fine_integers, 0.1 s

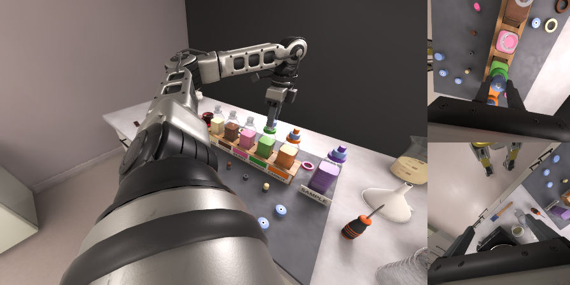R 340 -72 380, 0 0 -100, 0 100 0, 110. L 389 469 212, 0 0 -100, 81 58 0, 31. Base. Head 74 37. Camera 64 84 462, 22 77 -60, 96 -28 0
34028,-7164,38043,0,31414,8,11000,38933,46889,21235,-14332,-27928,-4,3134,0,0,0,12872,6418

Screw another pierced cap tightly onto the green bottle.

34028,-7149,38029,2,31414,10,11000,38931,46889,20035,-14328,-27938,-14,0,-1,1,3,12848,6415
